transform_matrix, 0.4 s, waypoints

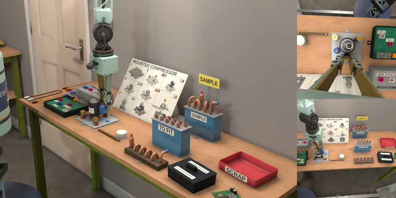R 561 89 763, -1 0 -100, -61 79 1, 20. Base. Camera 815 -1655 1458, -3 93 -35, 100 3 0
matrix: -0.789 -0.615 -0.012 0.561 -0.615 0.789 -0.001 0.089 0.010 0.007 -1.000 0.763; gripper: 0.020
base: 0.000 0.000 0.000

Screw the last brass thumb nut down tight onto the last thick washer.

matrix: -0.794 -0.608 -0.003 0.563 -0.608 0.794 0.000 0.089 0.003 0.002 -1.000 0.763; gripper: 0.035
